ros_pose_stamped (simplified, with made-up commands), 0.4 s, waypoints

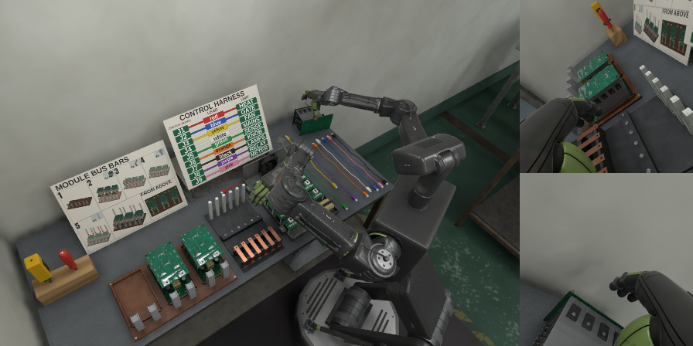R 624 -477 127, 14 -9 -99, 82 -55 17, 96, tips 15 -19 119, 21 113 120, 4 113 122, -13 113 118, -28 111 97. L 491 96 176, 9 14 -99, -35 -92 -16, 96, tips 16 21 118, 21 -115 119, 4 -116 120, -13 -116 116, -28 -112 96. Base. Camera 76 835 1339, 33 -54 -78, -82 -57 5
right_pose: {position: {x: 0.6244, y: -0.4766, z: 0.1271}, orientation: {x: 0.879, y: 0.470, z: 0.043, w: 0.073}}
right_gripper: {position: 0.0960}
right_thumb: {thumb_x: 0.0151, thumb_y: -0.0189, thumb_z: 0.1191}
right_index: {index_x: 0.0210, index_y: 0.1127, index_z: 0.1204}
right_middle: {middle_x: 0.0041, middle_y: 0.1129, middle_z: 0.1218}
right_ring: {ring_x: -0.0128, ring_y: 0.1132, ring_z: 0.1178}
right_little: {little_x: -0.0282, little_y: 0.1111, little_z: 0.0973}
left_pose: {position: {x: 0.4910, y: 0.0960, z: 0.1763}, orientation: {x: -0.980, y: 0.180, z: -0.030, w: 0.077}}
left_gripper: {position: 0.0960}
left_thumb: {thumb_x: 0.0157, thumb_y: 0.0209, thumb_z: 0.1176}
left_index: {index_x: 0.0214, index_y: -0.1147, index_z: 0.1191}
left_middle: {middle_x: 0.0041, middle_y: -0.1156, middle_z: 0.1197}
left_ring: {ring_x: -0.0130, ring_y: -0.1158, ring_z: 0.1162}
left_little: {little_x: -0.0278, little_y: -0.1124, little_z: 0.0963}
base: {forward: 0.0000, left: 0.0000, turn_left: 0.000}

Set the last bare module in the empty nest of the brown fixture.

right_pose: {position: {x: 0.6233, y: -0.4758, z: 0.0792}, orientation: {x: 0.879, y: 0.470, z: 0.043, w: 0.073}}
right_middle: {middle_x: 0.0042, middle_y: 0.1128, middle_z: 0.1213}
right_little: {little_x: -0.0281, little_y: 0.1118, little_z: 0.0972}
left_pose: {position: {x: 0.4909, y: 0.0957, z: 0.1763}, orientation: {x: -0.980, y: 0.180, z: -0.030, w: 0.077}}
left_thumb: {thumb_x: 0.0156, thumb_y: 0.0211, thumb_z: 0.1175}
left_index: {index_x: 0.0214, index_y: -0.1143, index_z: 0.1186}
left_middle: {middle_x: 0.0041, middle_y: -0.1157, middle_z: 0.1197}
left_ring: {ring_x: -0.0130, ring_y: -0.1160, ring_z: 0.1162}
left_little: {little_x: -0.0277, little_y: -0.1125, little_z: 0.0962}
